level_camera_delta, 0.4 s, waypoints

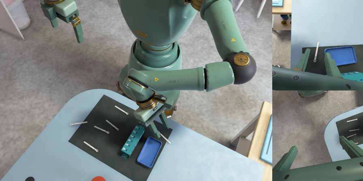R -225 500 553, 0 100 0, 80 0 -61, 110. L 89 726 303, 40 82 -40, -71 0 -71, 38. Camera 771, 0 84 54, 100 0 0

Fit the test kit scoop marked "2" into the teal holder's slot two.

R500500500 L504503497500500500500
